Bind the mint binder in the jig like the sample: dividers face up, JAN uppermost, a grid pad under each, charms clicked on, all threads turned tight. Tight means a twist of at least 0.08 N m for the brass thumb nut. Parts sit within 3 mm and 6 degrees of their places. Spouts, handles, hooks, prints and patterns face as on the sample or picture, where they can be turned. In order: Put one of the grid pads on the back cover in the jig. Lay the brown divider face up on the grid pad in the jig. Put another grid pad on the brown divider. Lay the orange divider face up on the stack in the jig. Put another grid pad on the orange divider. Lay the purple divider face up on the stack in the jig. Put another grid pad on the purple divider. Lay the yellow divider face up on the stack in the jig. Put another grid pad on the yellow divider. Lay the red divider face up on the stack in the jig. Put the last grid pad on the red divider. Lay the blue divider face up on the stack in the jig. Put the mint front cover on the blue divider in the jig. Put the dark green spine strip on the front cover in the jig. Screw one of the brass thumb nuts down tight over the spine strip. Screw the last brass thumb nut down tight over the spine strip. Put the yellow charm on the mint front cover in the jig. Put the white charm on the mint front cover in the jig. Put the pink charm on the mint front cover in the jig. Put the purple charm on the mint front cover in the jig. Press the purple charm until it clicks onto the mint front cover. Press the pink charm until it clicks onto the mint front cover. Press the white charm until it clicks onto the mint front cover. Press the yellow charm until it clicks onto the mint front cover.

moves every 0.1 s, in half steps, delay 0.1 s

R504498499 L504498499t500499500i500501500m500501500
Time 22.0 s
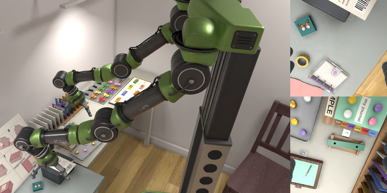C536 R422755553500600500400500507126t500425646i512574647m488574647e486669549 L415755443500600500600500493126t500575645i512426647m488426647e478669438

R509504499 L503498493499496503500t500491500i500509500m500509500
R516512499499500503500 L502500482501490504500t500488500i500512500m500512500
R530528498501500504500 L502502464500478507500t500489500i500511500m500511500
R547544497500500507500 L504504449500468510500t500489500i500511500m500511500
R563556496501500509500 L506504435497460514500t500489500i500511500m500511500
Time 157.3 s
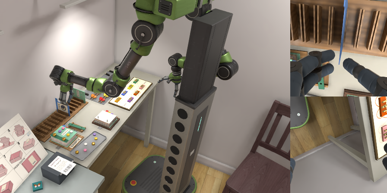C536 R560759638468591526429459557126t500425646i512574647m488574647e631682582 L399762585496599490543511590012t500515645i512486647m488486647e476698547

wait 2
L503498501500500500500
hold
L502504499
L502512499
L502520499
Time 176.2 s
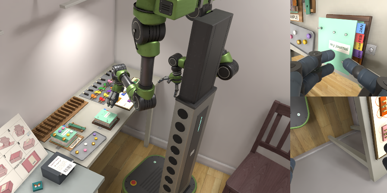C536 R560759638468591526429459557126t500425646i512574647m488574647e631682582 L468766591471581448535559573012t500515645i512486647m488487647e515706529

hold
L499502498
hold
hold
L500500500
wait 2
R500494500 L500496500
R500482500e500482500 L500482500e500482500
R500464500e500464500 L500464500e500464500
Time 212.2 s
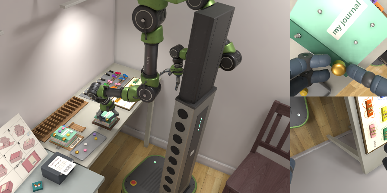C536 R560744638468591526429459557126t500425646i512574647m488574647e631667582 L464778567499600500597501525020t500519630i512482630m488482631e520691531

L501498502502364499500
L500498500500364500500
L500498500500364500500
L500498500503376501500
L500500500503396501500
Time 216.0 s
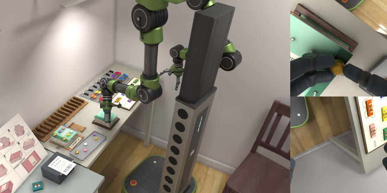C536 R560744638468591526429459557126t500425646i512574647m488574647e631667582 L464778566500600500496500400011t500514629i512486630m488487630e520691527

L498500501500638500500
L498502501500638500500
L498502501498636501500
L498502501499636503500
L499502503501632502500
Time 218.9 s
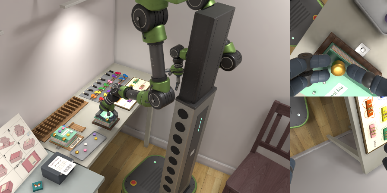C536 R560744638468591526429459557126t500425646i512574647m488574647e631667582 L464778566501600501406501466021t500520629i512482630m488482631e532687513

L497498499498362501500
L500498500497362499500
L503500501499362498500
L503500501499362498500
L502500499499362498500
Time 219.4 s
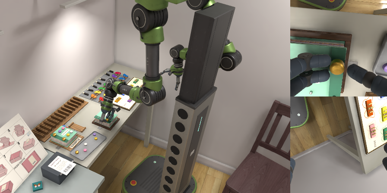C536 R560744638468591526429459557126t500425646i512574647m488574647e631667582 L464778566499600501475501403021t500520629i512482630m488482631e523690524

L502498499499362498500
L502498499499364498500
L503498501501364497500
L503498501503364501500
L503500501503364501500
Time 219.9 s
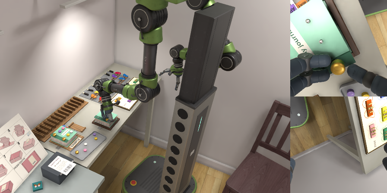C536 R560744638468591526429459557126t500425646i512574647m488574647e631667582 L464778566499600501558501419021t500520629i512482630m488482631e518691530

L500500500501364497500
L500498500499364496500
L500498500499362496500
L501498502501362497500
L501500502501362497500
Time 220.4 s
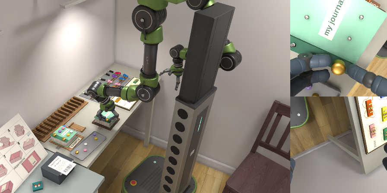C536 R560744638468591526429459557126t500425646i512574647m488574647e631667582 L464778567499600500600501502021t500520629i512482630m488482631e519691532

L501500502502364499500
L501498502502364499500
L503498501502364499500
L500498500502362499500
L500498500500372500500
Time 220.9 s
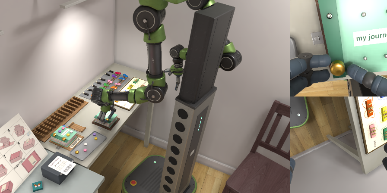C536 R560744638468591526429459557126t500425646i512574647m488574647e631667582 L464778567500600500546500589021t500520629i512482630m488482631e532689529

L500500500500392500500
L500500500501422502500
L500500500501456502500
L500500500501480502500
hold
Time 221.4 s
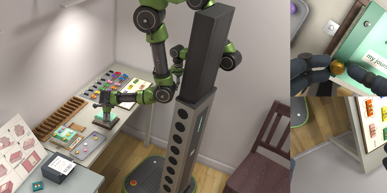C536 R560744638468591526429459557126t500425646i512574647m488574647e631667582 L464778567500600500496500600021t500520629i512482630m488482631e539687527

hold
hold
Lt500496500i500504500m500504500
Lm500505500
Lt500495500i500504500m500505500
Lt500498500i500501500m500501500
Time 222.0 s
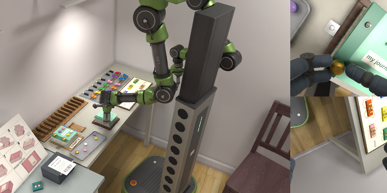C536 R560744638468591526429459557126t500425646i512574647m488574647e631667582 L464778567500600500494500600015t500517629i512485630m488485631e540687527

Lt500498499i500501500m500501499
Lt500497498i500502499m500503498
L500500500500504500500t500498499i500501500m500502499
L500500500500524500500t500498499
L500500500500550500500i500501500
L500500500500584500500t500497499i500502499m500502499
L500500500500610500500i500503499
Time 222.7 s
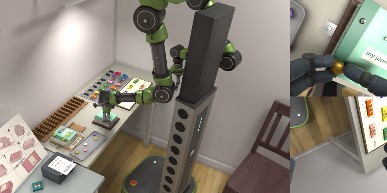C536 R560744638468591526429459557126t500425646i512574647m488574647e631667582 L464778567499600500511500599012t500515629i512486630m488486630e539687527

L502500499500626500500m500502499
L502500499499634498500t500496498i500503498m500503499
L501500497499636498500i500504498
L500500500499638498500
L500500500499638498500t500495498m500504499
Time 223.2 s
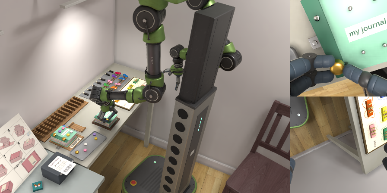C536 R560744638468591526429459557126t500425646i512574647m488574647e631667582 L464778567498600500589501545010t500514628i512487630m488487630e524691531

L500500500499638498500
L499500498499638498500
L499500498498638501500
L499500498498638501500
L499500498497638499500
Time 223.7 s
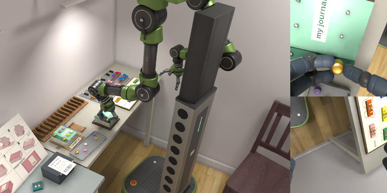C536 R560744638468591526429459557126t500425646i512574647m488574647e631667582 L464778566498600501588502452010t500514628i512487630m488487630e518691532

L499500498496638498500
L497500499496636498500
L498502501497636499500
L498502501497636499500
L498502501498638501500
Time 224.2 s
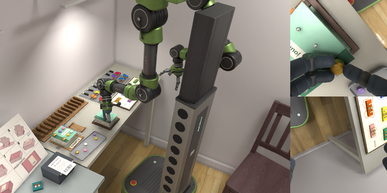C536 R560744638468591526429459557126t500425646i512574647m488574647e631667582 L464778566500600501510501401010t500514628i512487630m488488630e520691528

L498502501498638501500
L498502501500638500500
L498502501500638500500
L498502501500638500500
L498502501499638503500
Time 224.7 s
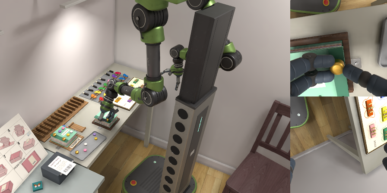C536 R560744638468591526429459557126t500425646i512574647m488574647e631667582 L463778566501600500430501429010t500514628i512486630m488488630e526689520

L498502501501634502500
L501502502501628502500
L500502500501614502500
L500502500501596502500
L498500501502566503500
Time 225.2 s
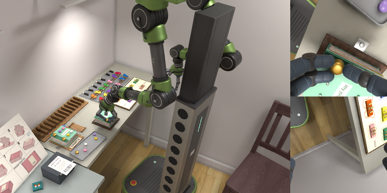C536 R560744638468591526429459557126t500425646i512574647m488574647e631667582 L463778567501600499402501517010t500514628i512486630m488487630e538685512

hold
Lt500496498i500505497
hold
hold
hold
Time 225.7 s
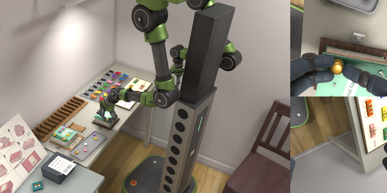C536 R560744638468591526429459557126t500425646i512574647m488574647e631667582 L463778567500600500405500532010t500513628i512486630m488487631e540685513

Lt500498499i500503498m500502498
Lt500499500i500501500m500501500
L500502500t500501500i500499500m500499500
Lt500503500i500497500m500497500
Lt500504500i500496500m500496500
hold
Li500499500
Lt500501500i500499500m500498500
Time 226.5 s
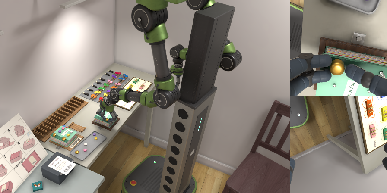C536 R560744638468591526429459557126t500425646i512574647m488574647e631667582 L463778567500600500405500532018t500518629i512482630m488483631e540685513

L500500500500492500500t500501500
L500500500500470500500t500501501
L500498500499440498500t500501501
L499498498500408500500
L497498499500384500500
L496498498499370503500
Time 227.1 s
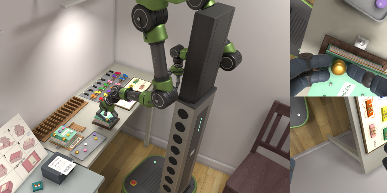C536 R560744638468591526429459557126t500425646i512574647m488574647e631667582 L464778566501600500400501497020t500519630i512482630m488482631e535686512

L496498501499364503500
L497498499498362501500
L500498500498362501500
L502498499499362498500
L504500499499362498500
